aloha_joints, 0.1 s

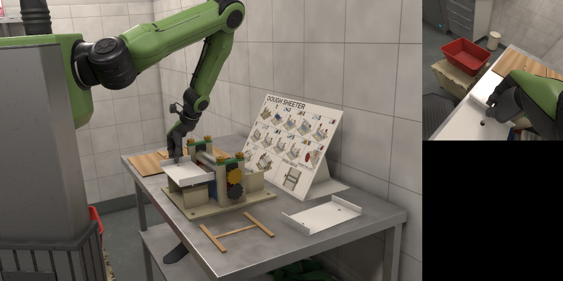R joints -53 130 127 -2 102, 347 -228 117, -30 6 -95, 73 66 -19, 0, tips 15 38 124, 22 52 126, 4 51 125, -13 48 122. Torso joints 781. Base. Camera -842 -548 533, 95 15 -28, 14 -99 -6
[-0.922, 2.267, 2.208, -0.027, 1.787, 0.00, 0.015, 0.038, 0.124, 0.022, 0.052, 0.126, 0.004, 0.051, 0.125, -0.013, 0.048, 0.122, 0.781, 0.000, 0.000, 0.000]

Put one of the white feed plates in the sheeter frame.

[-0.922, 2.268, 2.208, -0.026, 1.788, 0.00, 0.017, 0.069, 0.108, 0.020, 0.039, 0.120, 0.005, 0.044, 0.121, -0.012, 0.046, 0.121, 0.776, 0.000, 0.000, 0.000]
